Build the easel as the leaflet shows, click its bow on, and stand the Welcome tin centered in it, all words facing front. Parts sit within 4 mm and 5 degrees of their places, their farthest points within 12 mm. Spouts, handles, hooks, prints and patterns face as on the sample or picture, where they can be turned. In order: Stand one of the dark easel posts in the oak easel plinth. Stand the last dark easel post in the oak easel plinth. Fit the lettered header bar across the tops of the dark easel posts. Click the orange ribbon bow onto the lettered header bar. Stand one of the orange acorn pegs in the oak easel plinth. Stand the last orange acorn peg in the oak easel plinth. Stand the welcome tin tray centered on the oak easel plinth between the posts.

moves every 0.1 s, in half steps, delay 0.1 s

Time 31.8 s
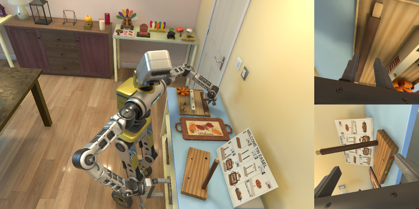C541 R537772382595523519480597484110e439703375 L635794596501593537400500502031e572715596

hold
hold
hold
L500500500
L501510502
L499526507
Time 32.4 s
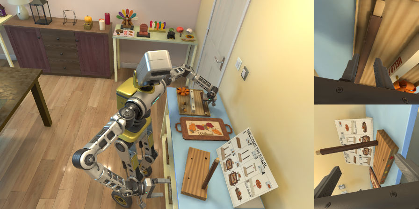C541 R537772381595523519480597484110e439703375 L635795596501593537400500502031e572715596

L499540512
L499550516
L500548518
L500538513
L500522509
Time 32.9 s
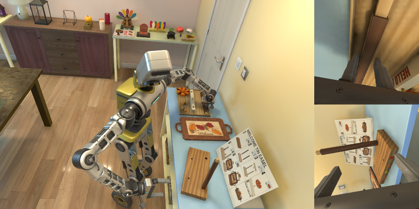C541 R537772382595523519480597484110e439703375 L635807600501593537400500502031e573722593

hold
hold
L500500500500500500469
L500500500
hold
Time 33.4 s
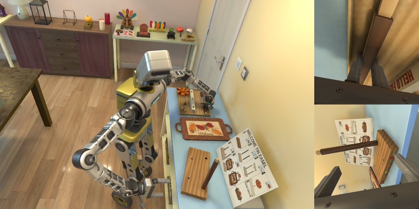C541 R537772382595523519480597484110e439703375 L635808601501593537400500502019e573722593

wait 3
L501482497
L499462494498500501500
L497440477494500501500
L494428454487502505500
L491424435480502506500
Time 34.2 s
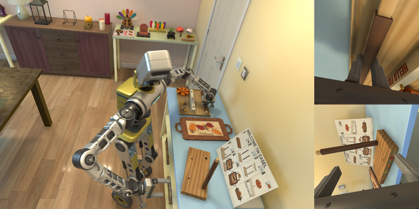C541 R537772382595523519480597484110e439703375 L635801598501594535400500502019e572717595

L488428421476502506500
L484432414474502507500
L486432413474504507500
L487432412474504507500
L487432410472502508500
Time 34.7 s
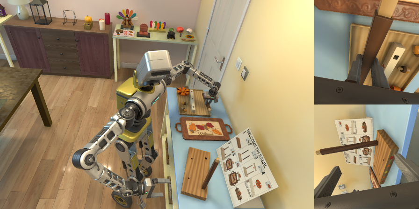C541 R537772382595523519480597484110e439703375 L631779575496599512400495506019e570708598

L487434410472502508500
L486438408472504508500
L486440405471504506500
L485442404471504506500
L485444402471502506500
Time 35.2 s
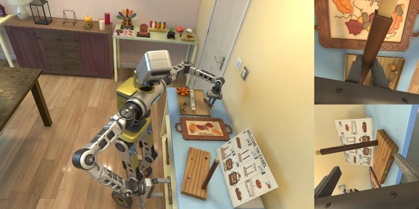C541 R537772382595523519480597484110e439703375 L628762550490599486401491511019e573710596

L484446400469502505500
L485450399469504505500
L484452397469504505500
L485458395468502503500
L484460393466502504500
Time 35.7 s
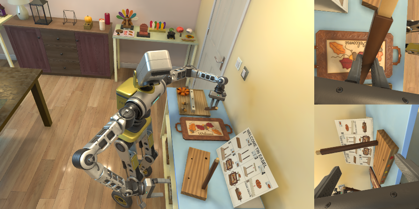C541 R537772382595523519480597484110e439703375 L623748522484590459402490516019e579716589

L483464391466502504500
L483468391466502504500
L483474391465502503500
L483478391465502503500
L483484391465502503500
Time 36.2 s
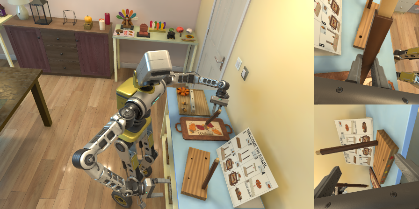C541 R537772382595523519480597484110e439703375 L619740495480574436403492521019e584723581

L483488389465502503500
L483492389465502503500
L484494393465500503500
L486508405470500502500
L489522422476500501500
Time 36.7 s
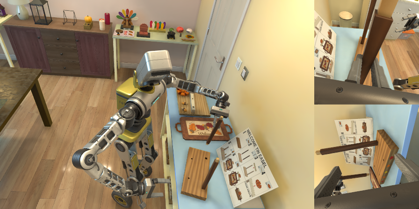C541 R537772381595523519480597484110e439703375 L614737462477546414403498525019e587738563

L493530452484500499500
L499534480493500499500
L501522497
L500508500
hold
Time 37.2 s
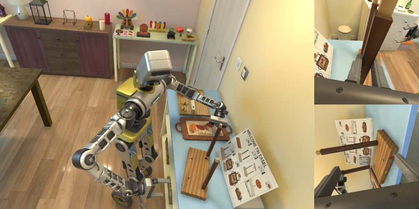C541 R537772382595523519480597484110e439703375 L613743453477537410403500525019e585743559

hold
L499510503
L499522503
L498526501
L497522499
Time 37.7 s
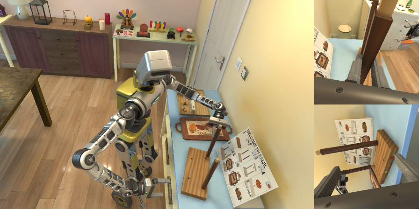C541 R537772382595523519480597484110e439703375 L613746454477538410403500525019e584744559

L500520500
L500524500
hold
hold
L502516499503500501500
hold
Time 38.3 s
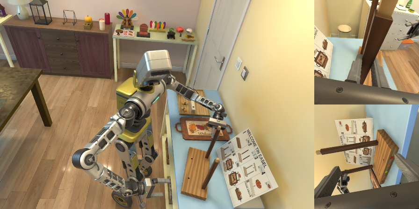C541 R537772382595523519480597484110e439703375 L613748454477537410403500525019e583745559

hold
L499526498
L499538498
L499542498
L499540498
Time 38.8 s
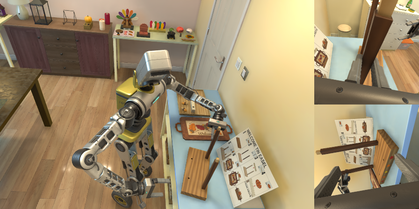C541 R537772382595523519480597484110e439703375 L613750454477537410403500525019e583746559

L499532498
hold
hold
L500520500
L500512500
L500504500
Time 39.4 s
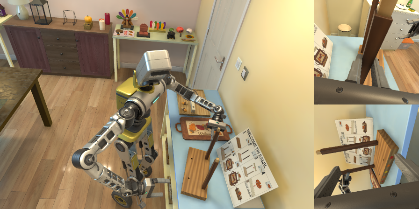C541 R537772382595523519480597484110e439703375 L613752454477537410403500525019e582746559

L500496500
hold
hold
hold
L501498502500500500500
L501502502500500500512
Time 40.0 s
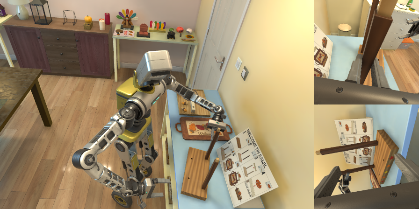C541 R537772381595523519480597484110e438703375 L613752453477537410403500525019e582746559

hold
L500504500
hold
L501502502
L501498511
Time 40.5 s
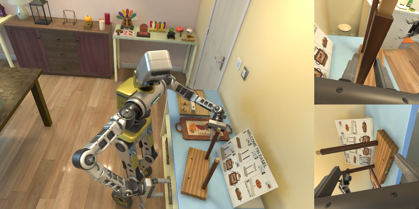C541 R537772381595523519480597484110e439703375 L613752453477537410403500525031e582746559

L505494522
L510492536
L512492544
L509492538
L506494529
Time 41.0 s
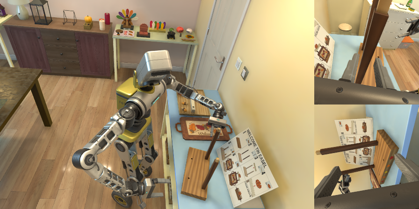C541 R537772382595523519480597484110e439703375 L615751462477537410403500525031e581744565

L501498529498498496500
L495506539498494492500
L491510561496490488500
L488512581497488486503
L489514594499486485500
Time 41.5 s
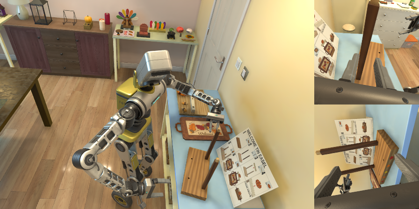C541 R537772381595523519480597484110e439703375 L614751474485537408402507519031e573742580

L488516597501484486500
L489518594509484486500
L492520588514486488500e447444566
L494522587520488492500e444466548
L494528596527488495503e441476538
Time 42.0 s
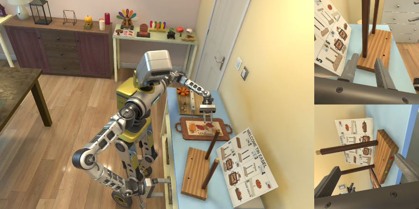C541 R537772382595523519480597484110e438704375 L611756499503544410402519506034e557729600

L495530598532488497500
L497530594533488498500
L499528589534488500500
L498530587537490501500
L498530587538492503500
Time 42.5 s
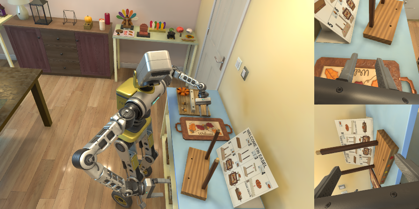C541 R537772382595523519480597484110e438704375 L610763524513568428402521502037e544725606

L499528584536492504503
L499528584537494505500e484498504
L496528586537494505500e484510499
L496528588537494505500e486514499
L496528590537496505500e487514498
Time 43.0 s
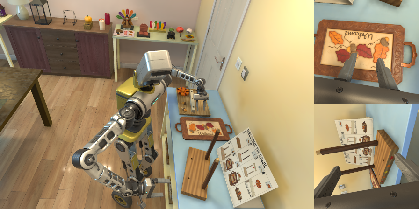C541 R537772382595523519480597484110e438704375 L609770547513589456401516503040e539725607

L496528590537498505500e490508498
L495528593537498505500e491502500
L495528598535498506500e490508498
L496528599535498506500e493504499
L496528599537500505500e495506498
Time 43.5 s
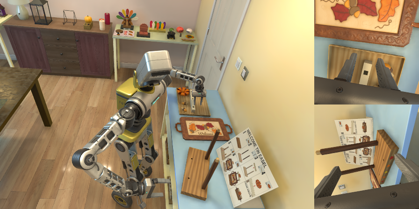C541 R537772381595523519480597484110e438704375 L608778573509599488401510505040e536727607

L497528601537500505500e495504498
L498526600535498506500e501494502
L501524597537498505500e506490503
L505528590534498505500e506504499
L504534581530498502500e510504497
